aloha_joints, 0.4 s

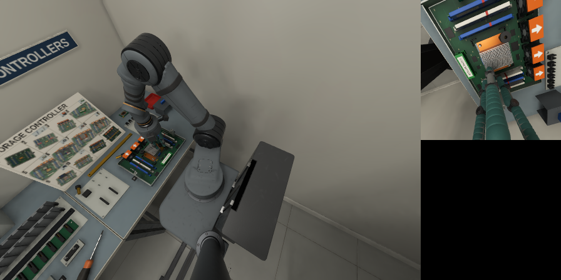R joints 68 -81 25 128 -7 31 -108, 401 -81 69, 0 0 -100, 92 38 0, 30. Torso joints 792. Base. Camera -28 110 752, 25 -44 -86, -87 -49 0
[1.189, -1.409, 0.443, 2.233, -0.128, 0.541, -1.891, 0.23, 0.792, 0.000, 0.000, 0.000]

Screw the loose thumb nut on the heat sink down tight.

[1.170, -1.390, 0.436, 2.249, -0.124, 0.530, -1.772, 0.09, 0.792, 0.000, 0.000, 0.000]
